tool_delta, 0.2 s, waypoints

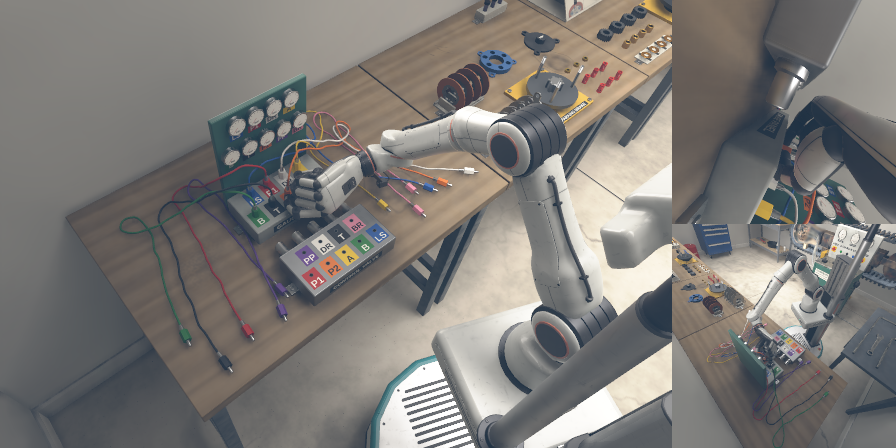R -77 997 790, -93 28 25, -25 3 -97, 0, tips 21 51 154, 26 81 157, 9 64 88, -14 61 79, -31 60 72. Base. Camera 1059, 4 82 57, 100 -5 0

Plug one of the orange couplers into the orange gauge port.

R501499492500500500501t500499500i500501500m500500500r500500500l501500500 B500500500
